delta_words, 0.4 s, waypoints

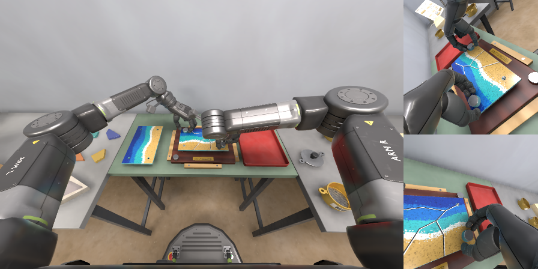R 91 459 357, -1 100 -1, 67 1 75, 32, tips 14 23 125, 24 70 125, 7 70 126, -10 40 66, -21 39 59. L -78 458 444, 0 100 0, -99 0 16, 32, tips 15 -23 125, 23 -70 125, 6 -70 126, -10 -40 66, -21 -39 60. Base. Head 0 46. Camera 528, 0 75 66, 100 0 0

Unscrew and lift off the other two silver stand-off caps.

R right 1 away 1 cw 33 tipright 1 close 1t500500500i500500500m500500500r500500500l499500499 L right 2 near 1 cw 33 open 1t500501500i500500500r500500499l500500500 B500500500
